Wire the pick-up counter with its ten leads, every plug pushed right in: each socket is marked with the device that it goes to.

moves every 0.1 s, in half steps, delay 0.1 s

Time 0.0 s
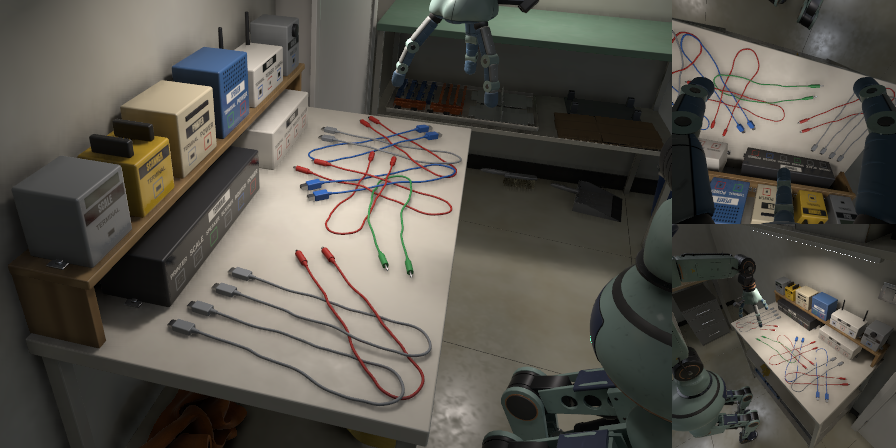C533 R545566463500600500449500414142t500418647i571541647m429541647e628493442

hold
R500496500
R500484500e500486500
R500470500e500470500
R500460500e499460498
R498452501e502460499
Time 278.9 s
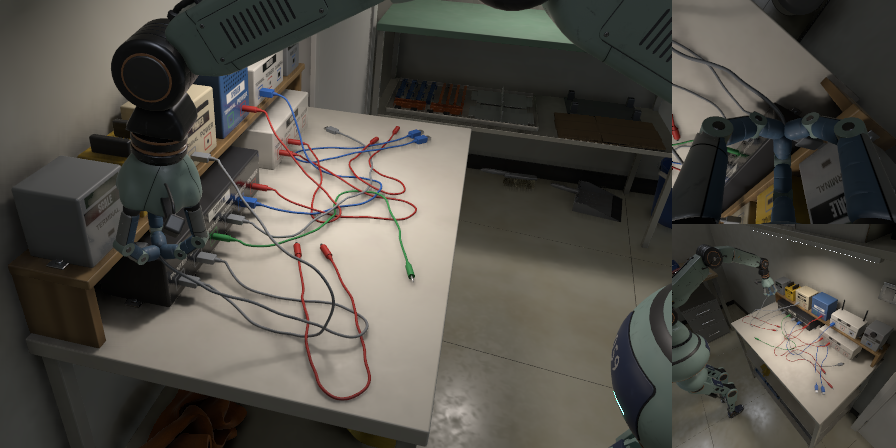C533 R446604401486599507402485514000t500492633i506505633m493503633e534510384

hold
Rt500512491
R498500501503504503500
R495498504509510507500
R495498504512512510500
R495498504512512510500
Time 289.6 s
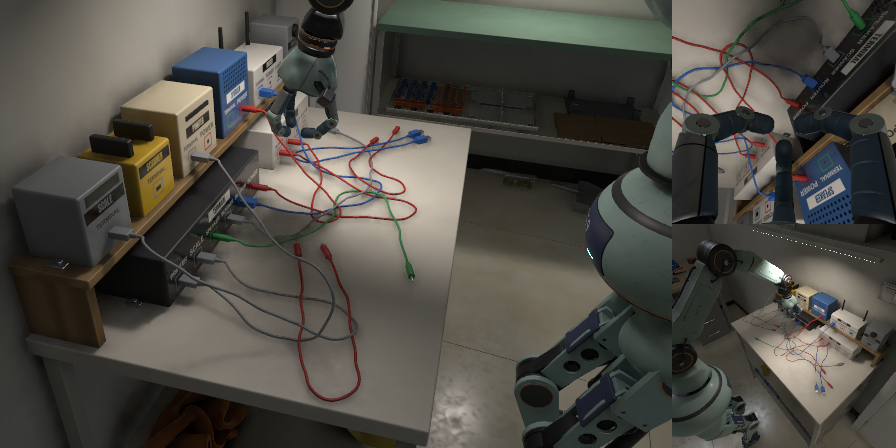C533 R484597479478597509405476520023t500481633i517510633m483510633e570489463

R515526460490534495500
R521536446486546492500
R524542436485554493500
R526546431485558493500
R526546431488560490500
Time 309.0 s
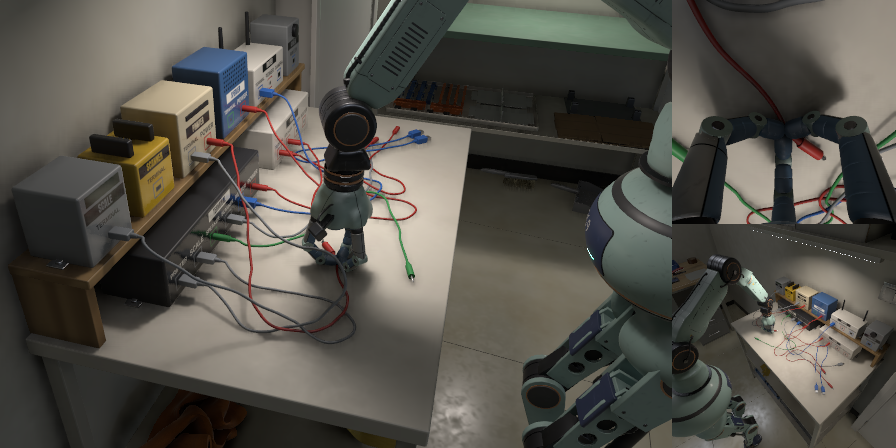C533 R504637442500600500442500582001t500492632i508504632m493503632e557506447

R500504500
R500500500
R500492500
R500482500
R500466500
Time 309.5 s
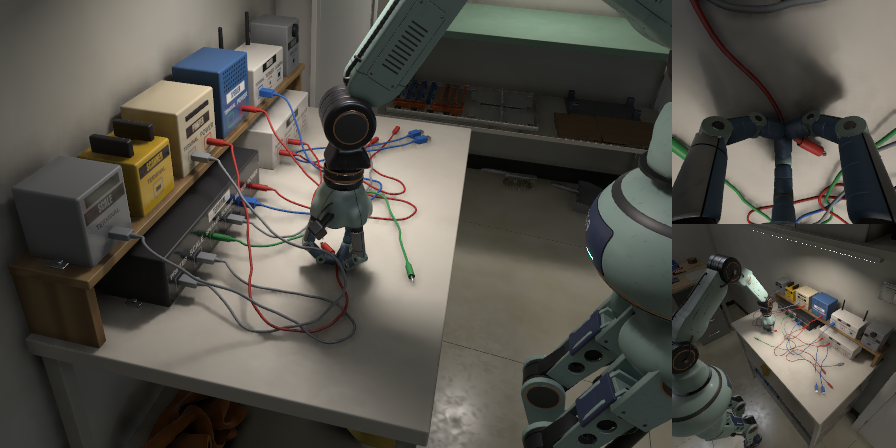C533 R504635442500600500442500582000t500492632i508504632m493503632e558505448

R500458500
R500472500
hold
R500500500
hold
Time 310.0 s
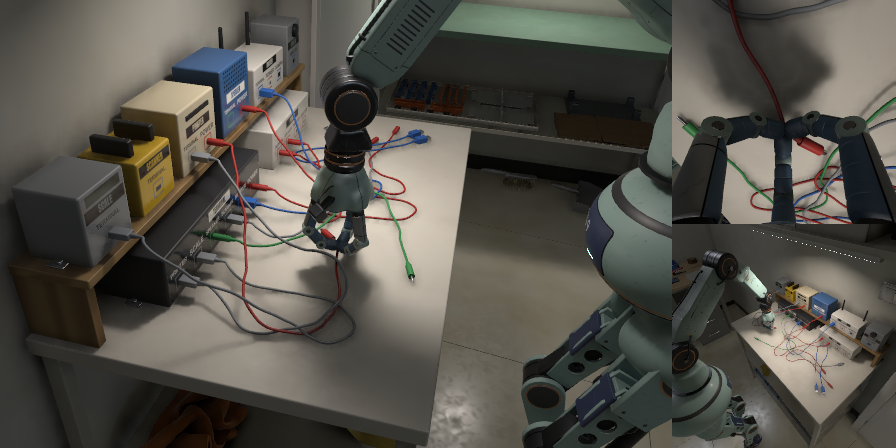C533 R504629442500600500442500582000t500492632i508504632m493503632e560501448

R501498502t500515488i479489481m521489481
R504496511500504500500t500522480i473485468m528485468
R507490525500510500500t500523479i472484467m528485466
R511482547500518500500i472484466m529484465
R516474567500526500500
R520472578500530500500i472483466
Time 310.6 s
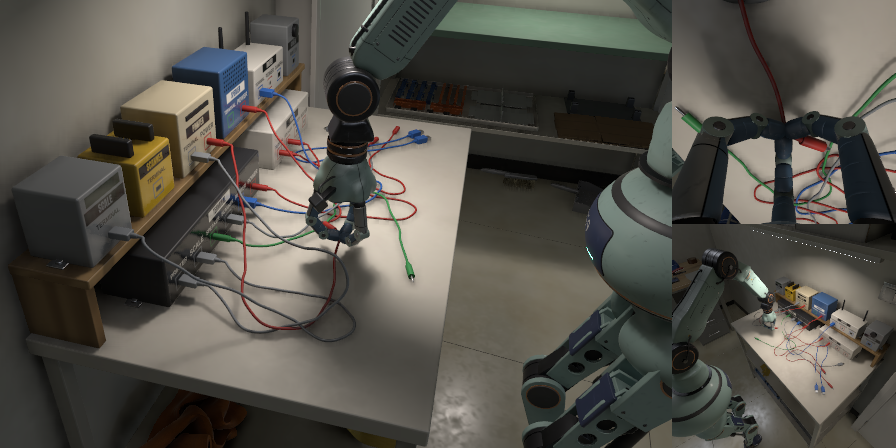C533 R506626450500600500451500587000t500493632i507504632m493503632e563497453

R518476579500530500500
R515482582499528498500
R514490584501526497500t500522478
R513496589502524499500
R513500589500524500500
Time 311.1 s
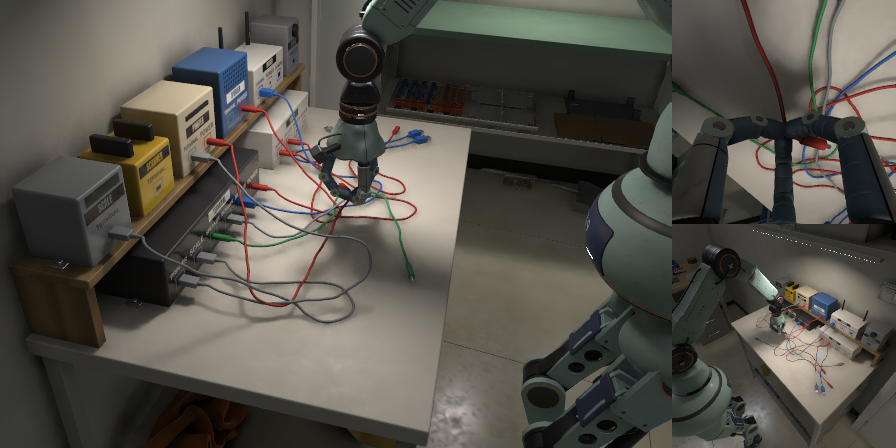C533 R511621472500600500476500597000t500493632i507504632m494503632e567493465

R513502587500520500500
R513500587502516499500
R513500587t500521480i473484469m528485468
R513500589502500499500t500518484i476486475m524486474
R513500589502494499500t500515487i479488480m521489480
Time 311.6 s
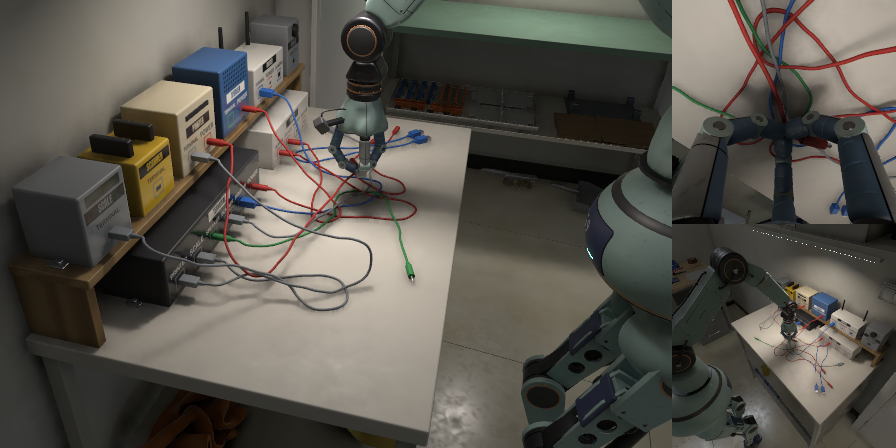C533 R515621497500600500490500599000t500493632i507504632m494503632e569495477

R513500587501492502500t500512491i483490486m517491486
R513502583500494500500t500511491i484491486m516491486
R510500575502494499500t500512490i483491485m517491485
R507500553t500513489i482490484m518491484
R505500530m519490483
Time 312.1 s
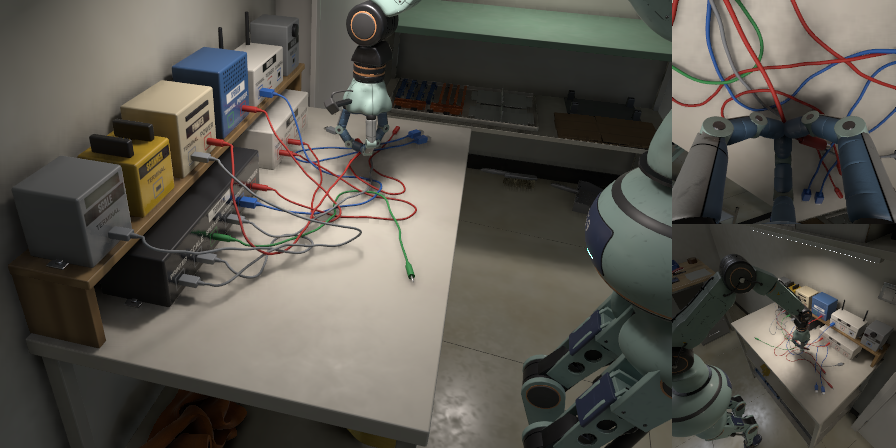C533 R518621519500600500483500599000t500492633i508504633m493503633e571498488

R503500514t500514489i481490483
Rt500514488i481489482m520490482
R500500500500498500500t500515488i480489482m520489481
Rt500515487i480489481m521489480
Rt500516487i479488480
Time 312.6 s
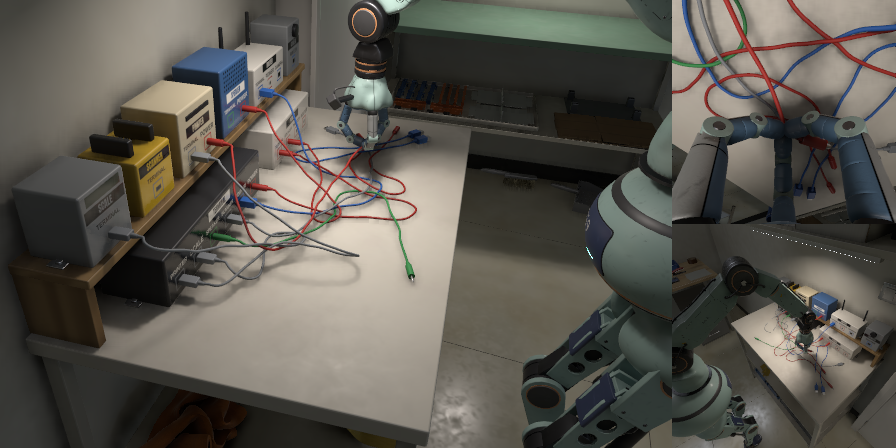C533 R518621521500600500483500598000t500493633i508504633m493503633e571498489

Rt500516486i479488479m522489479
Rt500517486i478488479m522488478
Ri478488478
Rt500517485i477487477m523488477
Rt500518485m523487476
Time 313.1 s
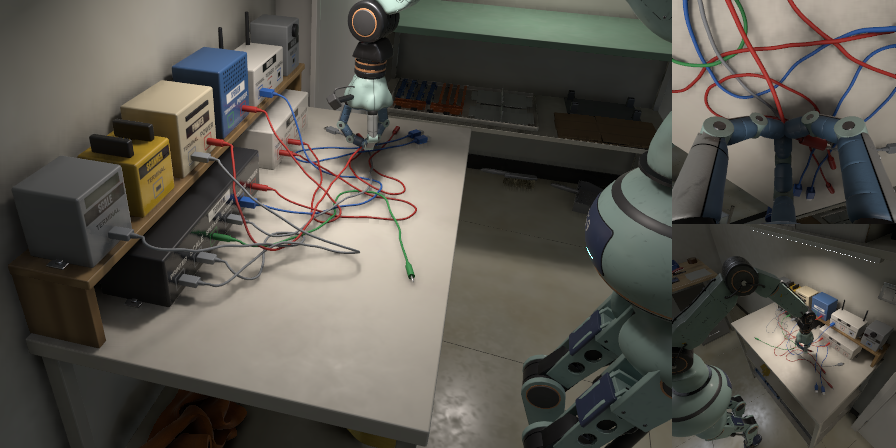C533 R518621521500600500483500598000t500493633i507504633m493503633e571498489

Rt500518484i476487476m524487475
Ri476486475
R499500504t500519483i475486474m525486473
R500500517500496500500i475486473
R499500539500490500500t500520482m526486472
R499502566500482500500i474485472m526486471
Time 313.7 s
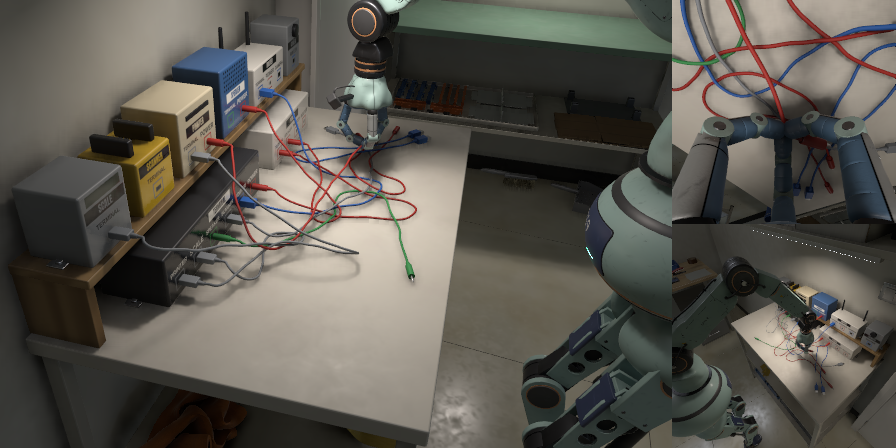C533 R518621524500600500480500598000t500493633i507504633m493503633e571500491

R499502585500476500500t500520481i474485471m527486470
R498502594500474500500t500521481i473485470m527485469
R497502592500472500500
R497504586501468502500
R492508571501462504500
